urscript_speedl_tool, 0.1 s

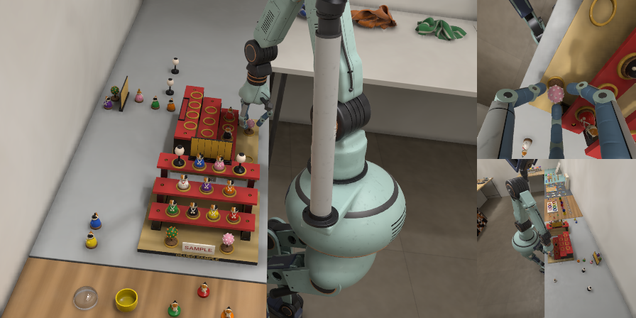R 152 1007 1420, 0 100 0, -100 0 6, 38, tips 0 -27 147, 23 14 147, -23 14 147. Base. Camera 1808, 7 63 77, 99 -11 0

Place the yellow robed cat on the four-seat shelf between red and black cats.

speedl(in_tool([0.003, 0.009, -0.120, 0.00, 0.00, 0.00]), a=5)
rq_move(186)
set_thumb([0.000, 0.000, 0.000])
set_index([0.000, 0.000, 0.000])
set_middle([0.000, 0.000, 0.000])
set_base([0.000, 0.000, 0.00])
